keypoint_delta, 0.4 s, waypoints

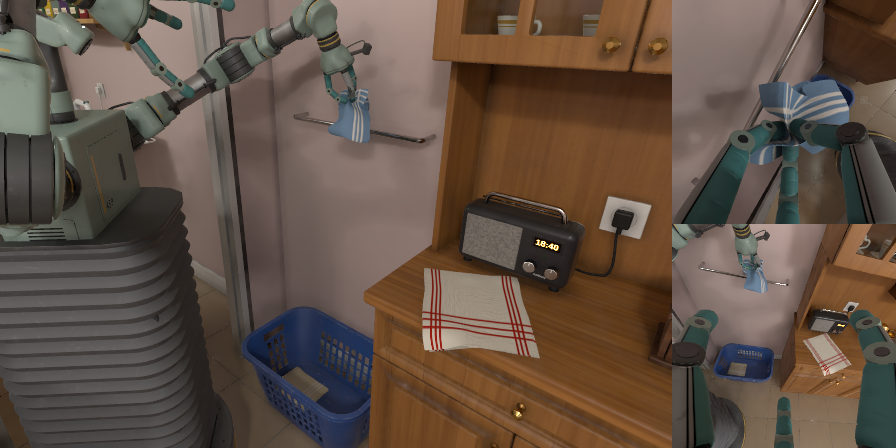R -221 23 721, 62 43 65, 59 29 -75, 142, tips 0 -82 147, 71 41 147, -71 41 147. L 41 191 1248, 36 91 21, 32 9 -94, 6, tips 0 15 142, 3 -2 146, -15 0 142. Camera 1400, 0 43 90, 100 0 0

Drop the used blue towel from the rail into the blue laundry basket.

R500500500 L475592468500502447498508485t500480488i465521462m533510477
